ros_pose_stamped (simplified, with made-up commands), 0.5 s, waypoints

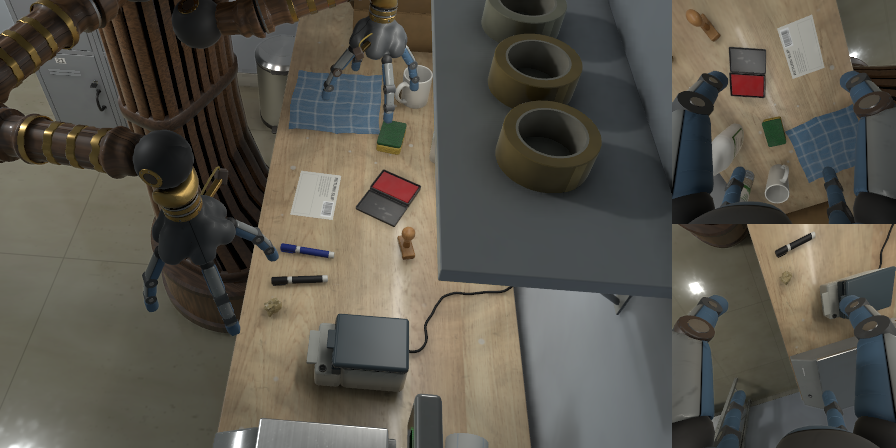R 528 -637 282, 12 3 -99, 82 -57 9, 195, tips 0 -110 179, 109 0 179, 0 109 179, -109 0 179. L 497 4 232, 1 -14 -99, -67 -74 10, 195, tips 0 110 179, 110 0 179, 0 -110 179, -110 0 179. Camera 1005 -1068 1210, -30 54 -78, 86 51 2
right_pose: {position: {x: 0.5282, y: -0.6367, z: 0.2825}, orientation: {x: 0.884, y: 0.462, z: 0.060, w: 0.017}}
right_gripper: {position: 0.1954}
right_thumb: {thumb_x: 0.0000, thumb_y: -0.1096, thumb_z: 0.1789}
right_index: {index_x: 0.1094, index_y: 0.0000, index_z: 0.1790}
right_middle: {middle_x: 0.0000, middle_y: 0.1094, middle_z: 0.1790}
right_ring: {ring_x: -0.1094, ring_y: 0.0000, ring_z: 0.1790}
left_pose: {position: {x: 0.4972, y: 0.0035, z: 0.2318}, orientation: {x: 0.931, y: -0.358, z: 0.029, w: 0.066}}
left_gripper: {position: 0.1954}
left_thumb: {thumb_x: 0.0000, thumb_y: 0.1098, thumb_z: 0.1788}
left_index: {index_x: 0.1099, index_y: 0.0000, index_z: 0.1788}
left_middle: {middle_x: 0.0000, middle_y: -0.1099, middle_z: 0.1788}
left_ring: {ring_x: -0.1099, ring_y: 0.0000, ring_z: 0.1788}

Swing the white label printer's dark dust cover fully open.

right_pose: {position: {x: 0.5291, y: -0.6362, z: 0.2443}, orientation: {x: 0.884, y: 0.462, z: 0.064, w: 0.018}}
left_pose: {position: {x: 0.4984, y: 0.0016, z: 0.1948}, orientation: {x: 0.931, y: -0.358, z: 0.030, w: 0.066}}
